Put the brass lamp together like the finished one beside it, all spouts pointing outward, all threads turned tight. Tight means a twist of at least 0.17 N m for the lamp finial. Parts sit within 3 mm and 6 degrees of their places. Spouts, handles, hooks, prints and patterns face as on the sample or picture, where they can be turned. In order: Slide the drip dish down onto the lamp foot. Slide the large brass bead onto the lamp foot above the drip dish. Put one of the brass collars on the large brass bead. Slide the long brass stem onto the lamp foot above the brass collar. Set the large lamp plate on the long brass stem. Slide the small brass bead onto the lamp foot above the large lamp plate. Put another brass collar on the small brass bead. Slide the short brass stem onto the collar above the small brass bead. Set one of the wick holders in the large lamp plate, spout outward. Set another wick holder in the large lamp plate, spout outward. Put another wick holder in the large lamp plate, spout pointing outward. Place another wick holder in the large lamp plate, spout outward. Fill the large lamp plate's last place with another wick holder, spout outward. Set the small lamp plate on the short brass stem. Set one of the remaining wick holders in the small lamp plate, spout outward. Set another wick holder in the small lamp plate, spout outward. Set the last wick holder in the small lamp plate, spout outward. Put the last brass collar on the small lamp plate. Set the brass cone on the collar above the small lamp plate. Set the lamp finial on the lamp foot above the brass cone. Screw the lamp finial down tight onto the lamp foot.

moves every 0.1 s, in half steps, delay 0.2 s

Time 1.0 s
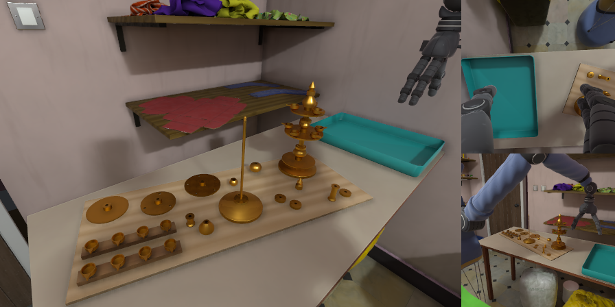C529 R655545435500600500417500445152t500408677i515590678m485590678e690438330

R499496496
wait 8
R496496495t500501500i500499500m500499500
R480488480501500502500t500509500i500491500m500491500
R459478462501498504500t500512500i500488500m500488500
R443470448501498508500t500511499i500489499m500489499
R438468444502496512500t500508499i500490499m500490499
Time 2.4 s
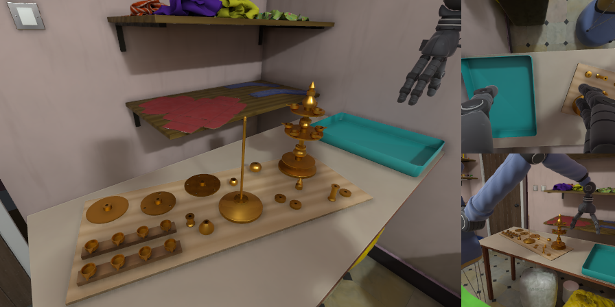C529 R651543431499600500417499444143t500416677i515582679m485582679e692437328

R437470442502494516500t500507500i500489500m500489500
R435470442501494521500t500506500i500488500m500488500
R435470442501494525500t500506500i500488500m500488500
R437470442502492529500t500507500i500488500m500488500
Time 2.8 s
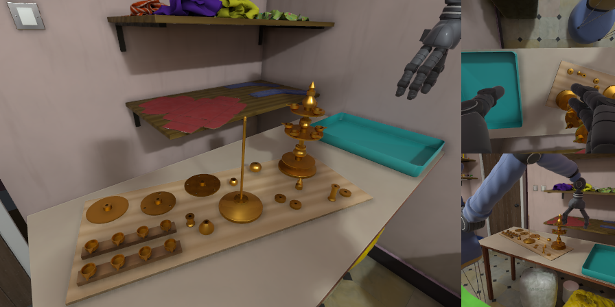C529 R635536418486599502420490441117t500427677i515566678m485566678e701440320

R437470442503490531500t500508500i500488500m500488500
R437470442501490534500t500508500i500488500m500488500e572580475
R435472442502490535500t500509500i500488498m500488498e559556462
R434472441502488535500t500509500i500488493m500488493e545528448
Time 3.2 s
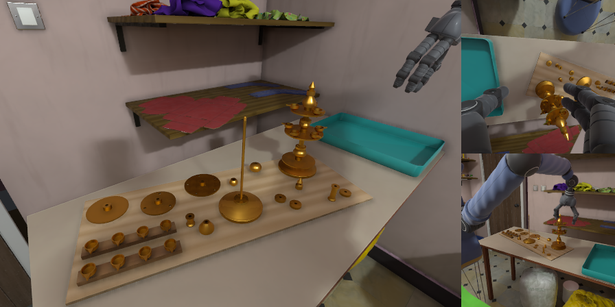C529 R621530406464593503428474435093t500436677i515552678m485552678e716454313

R436470440503490533500t500510500i500488488m500488488e536514440
R439470441503490533500t500510500i500487485m500487485e539534450
R439470443503490531500t500510499i500489489m500489489e548568474
R440472445503492531500t500512491i500490494m500490494e552594492
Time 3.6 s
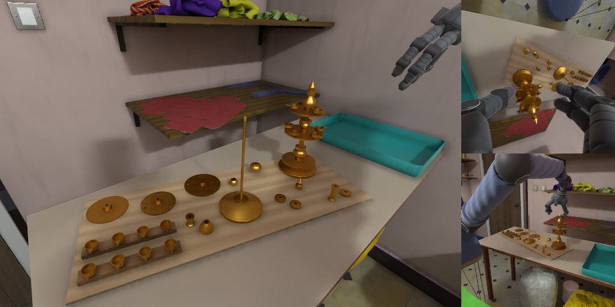C529 R608525395446584503439463430068t500446677i515537666m485537666e724458301

R438472444502492529500t500512486i500491498m500491498e545594501
R434472441501492525500t500512484i500494499m500494499e534584507
R432470441501494521500t500510489e523570511
R433470443502494516500t500508495e515552512
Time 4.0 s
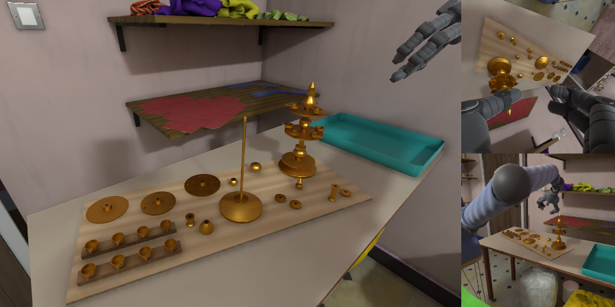C529 R595519384430571501452453426041t500462664i515526660m485526660e733476301

R441474449501496510500t500507499e507536514
R453478457500498506500t500506500e503524514
R474484473t500496502i500498500m500498500
Rt500502500i500499500m500499500
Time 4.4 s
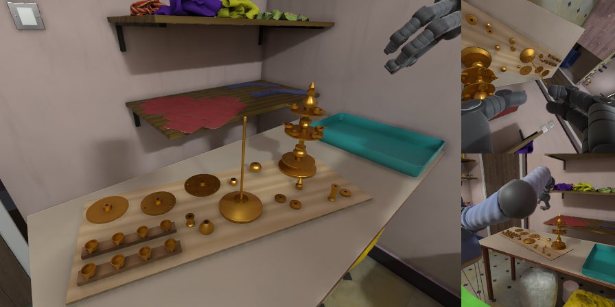C529 R581514373424565500457451424030t500472659i515525660m485525660e734483305

hold
R499498498
hold
hold
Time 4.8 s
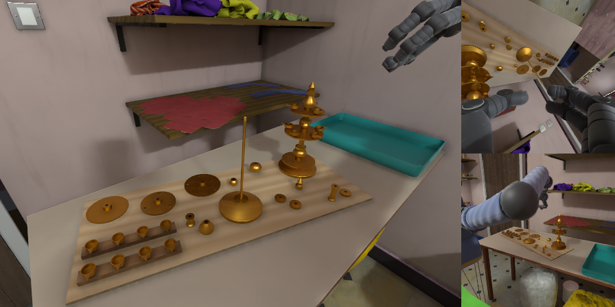C529 R581514372424565500458450424029t500473659i515524660m485524660e734484305

R497496497
R496494495
hold
hold
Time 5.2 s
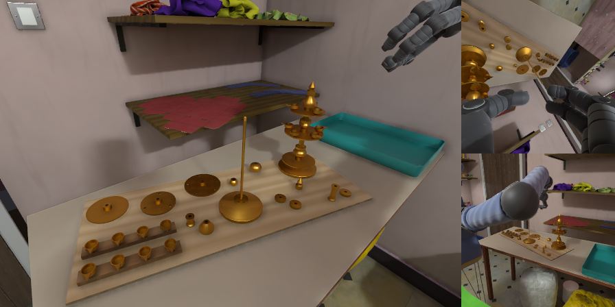C529 R580513372424565499458450424028t500473659i515524660m485524660e734484306

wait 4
R499498496
R499498496499500503500
R499500496e504518501
Re505518502
R497500497
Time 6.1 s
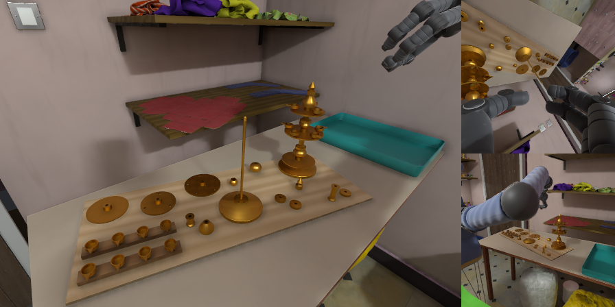C529 R580514372423564499458449425028t500473659i515524660m485524660e735486306

R497500497499500503500e504516501
R497500497e505522502
R497502497499500503500e505522502
R494502496499498503500e504520505
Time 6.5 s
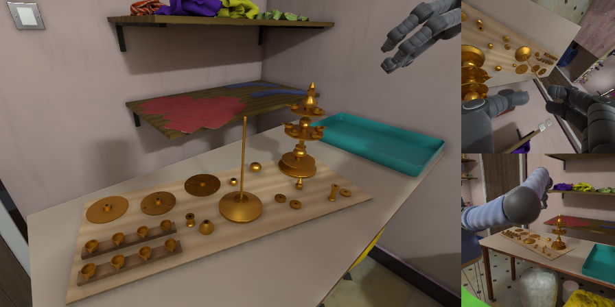C529 R580514372422563499459448425028t500473659i515524660m485524660e735489308

R494502496499498503500e504520505
R494504496499500503500e504526505
R494504496499500503500e505530507
R492502494497498503500e503524508
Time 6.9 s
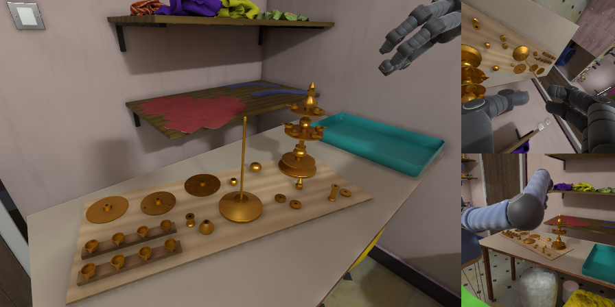C529 R579516372421561498461446425028t500473659i515524660m485524660e736495310

R490502495497498503500e501524510
R488504496499498503500e504528511
R487504494499498503500e500528513
R487504494499498503500e501526510
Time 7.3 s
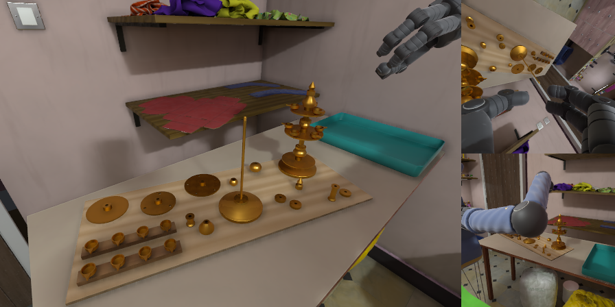C529 R577517372419559495463444426028t500473659i515524660m485524660e735501314

R485504493499498503500e498526513
R482504492497496503500e497526516
R480504492497496503500e495524517
R480504492499496503500e494528519
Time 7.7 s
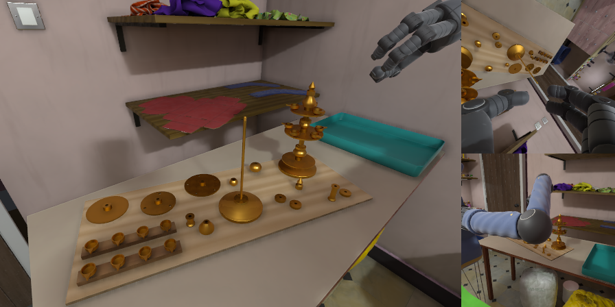C529 R575518371418557494465442426028t500473659i515524660m485524660e734508320

R479502488499496503500e492524518
R476502487499496503500e488522519
R474502488500494500500e490520527
R473502489500494500500e487518528
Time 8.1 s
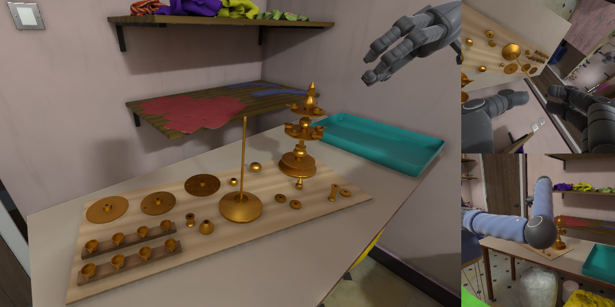C529 R570520370417555490469440426028t500473659i515524660m485524660e731515326

R472502487498494501500e486518526
R472502487500494500500e484516527
R471500485500494500500e484512527
R469500484500494500500e482510528
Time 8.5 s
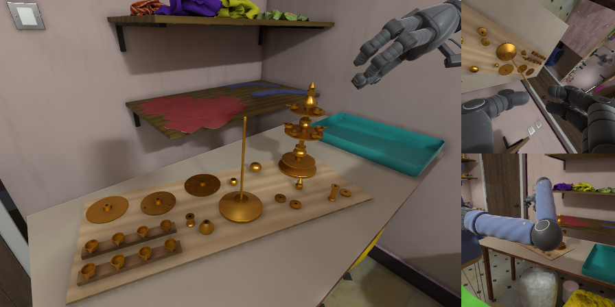C529 R565521367418555486473439425028t500473659i515524660m485524660e726519334

R468498482502494499500
R468498482501492497500
R468498482501492497500
R467498480503494497500
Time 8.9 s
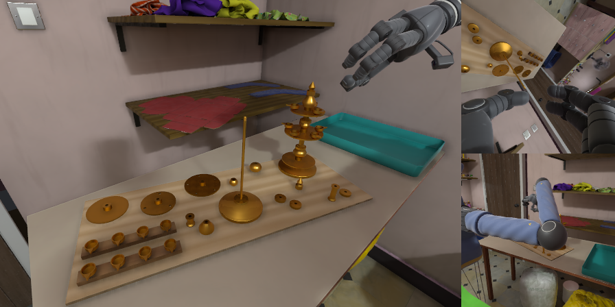C529 R558521365419555482476440424028t500473659i515524660m485524660e721521343

R469498479503494497500e477498525
R467498480503492497500e477490525
R467496478505492496500e471486527
R464496477504492494500e467484533
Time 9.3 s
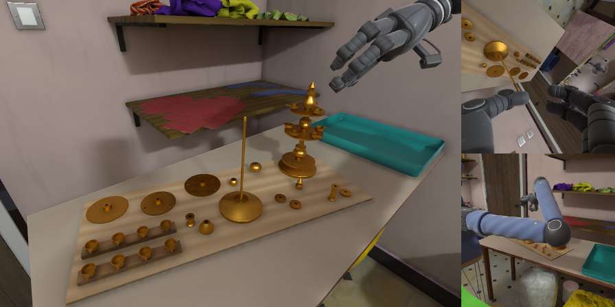C529 R551522361421557479479442422028t500473659i515524660m485524660e714520351

R466496476504492494500e472482529
R470498477506494494500e473484526
R475496477506494494500e476482523
R476496479506494494500e474480522
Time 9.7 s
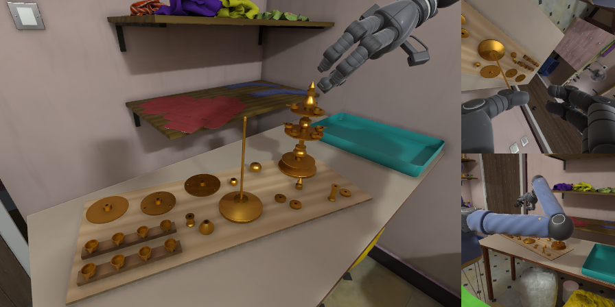C529 R543522357425562476481446418028t500473659i515524660m485524660e706516359

R476496479506494494500e475476519
R476496479508494493500e471472519
R476496481508494493500e474472518
R479496482508496493500e478472514
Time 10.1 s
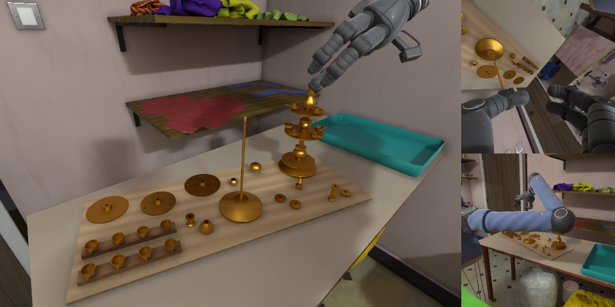C529 R539522353429566476482450415028t500473659i515524660m485524660e699510365

R481496481508496493500e477470512
R483496481507496491500e479466512
R485498482509498490500e476462509
R486496486510498492500e481468507
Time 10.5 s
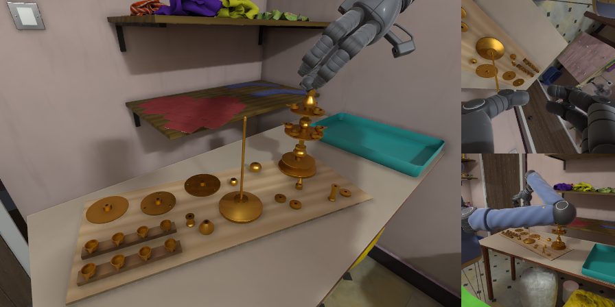C529 R534522350433571477483456412028t500473659i515524660m485524660e692502368

R487496488508498493500e482466502
R489496487508498493500e481464500
R490496489510498492500e482466502
R490496489510498492500e484466502
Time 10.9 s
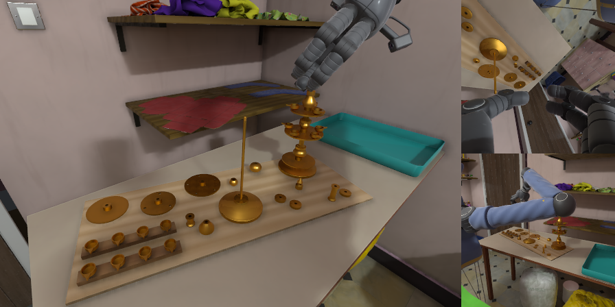C529 R532522348438576481482462409028t500473659i515524660m485524660e686493370

R492496490508498493500e486466496
R495496491508500493500e488468496
R495496493508500493500e488470496
R495496493508500493500e488470496
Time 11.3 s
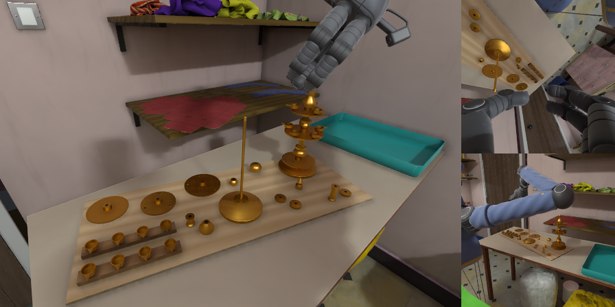C529 R530521346443581485481469407028t500473659i515524660m485524660e682484370

R495496493508500493500e490472495
R498496494508500493500e491472493
R499496496508500493500
R499494496507500495500e495478493
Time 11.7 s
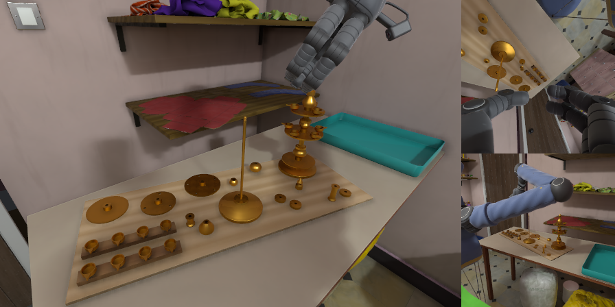C529 R529521346447584490480476405028t500473659i515524660m485524660e678477369

R499494496507502495500e499478492
R501496496507502495500
R499496496507500495500e497482492
R499496498505500496500e499484492
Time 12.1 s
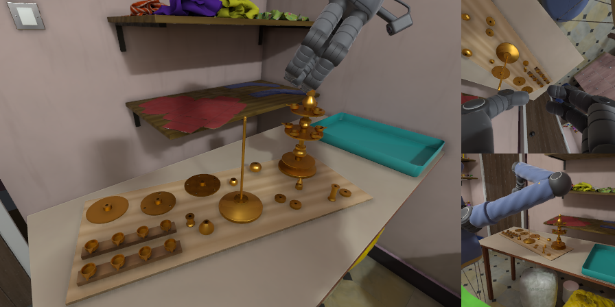C529 R529521346451587495478482404028t500473659i515524660m485524660e676471368

R499496496503502497500e500488494
R501496496503502497500e501492496
R501496497503500497500e502494495
R501496497504500499500
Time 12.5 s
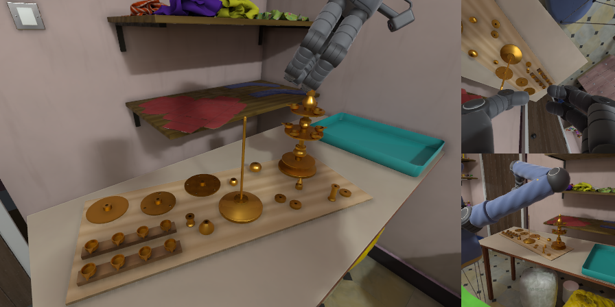C529 R529520346453588497477485404028t500473659i515524660m485524660e674467367

hold
R499496496502500499500
hold
hold
